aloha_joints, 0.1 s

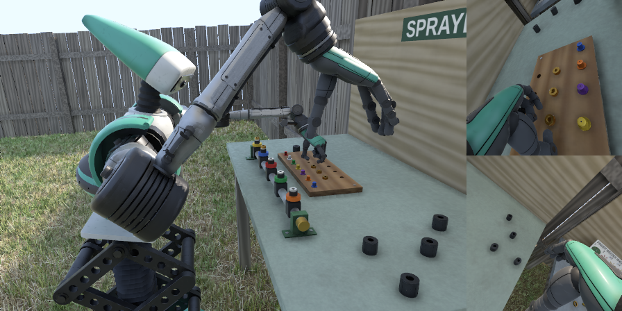R joints 133 80 -74 102 -89 100 -159, 453 -398 356, 1 0 -100, 100 0 1, 96, tips 15 -12 123, 21 106 124, 4 106 125, -13 107 122, -28 104 102. L joints 92 47 -78 56 112 -67 -55, 661 302 40, 0 -1 -100, -54 84 0, 24, tips 17 -20 107, 17 -74 108, 6 -44 74, -10 -40 66, -21 -39 60. Torso joints 179. Base. Camera 217 -890 485, 9 95 -31, 99 -11 -5
[1.610, 0.822, -1.365, 0.973, 1.953, -1.167, -0.963, 0.25, 0.017, -0.020, 0.107, 0.017, -0.074, 0.108, 0.006, -0.044, 0.074, -0.010, -0.040, 0.066, -0.021, -0.039, 0.060, 2.325, 1.397, -1.299, 1.777, -1.557, 1.738, -2.767, 1.00, 0.015, -0.012, 0.123, 0.021, 0.106, 0.124, 0.004, 0.106, 0.125, -0.013, 0.107, 0.122, -0.028, 0.104, 0.102, 0.179, 0.000, 0.000, 0.000]

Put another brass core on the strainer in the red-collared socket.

[1.607, 0.815, -1.366, 0.972, 1.943, -1.152, -0.954, 0.25, 0.017, -0.020, 0.107, 0.017, -0.073, 0.108, 0.006, -0.043, 0.073, -0.010, -0.040, 0.066, -0.021, -0.039, 0.059, 2.325, 1.397, -1.298, 1.777, -1.557, 1.739, -2.766, 1.00, 0.015, -0.012, 0.123, 0.021, 0.106, 0.124, 0.004, 0.106, 0.125, -0.013, 0.107, 0.122, -0.028, 0.104, 0.102, 0.179, 0.000, 0.000, 0.000]
